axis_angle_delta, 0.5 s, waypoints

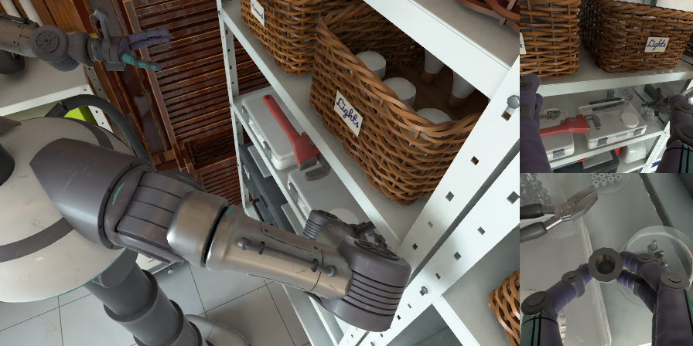R 260 -456 121, 44 -64 -63, -82 -57 0, 15, tips 0 -14 96, 8 13 97, -8 11 97. L 306 -6 446, 39 -92 -7, -92 -40 4, 83, tips 0 50 96, 8 -49 97, -8 -49 97. Camera -135 -371 801, 56 24 -79, 36 -93 -3

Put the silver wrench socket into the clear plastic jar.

right position: -3.0 -3.3 0.0; rotation: -0.01 0.00 -1.00 14.8; gripper: 0.0; thumb: 0.0 1.3 -0.6; index: 0.0 -1.2 -0.5; middle: 0.0 -0.9 -0.3
left position: 0.0 0.0 0.0
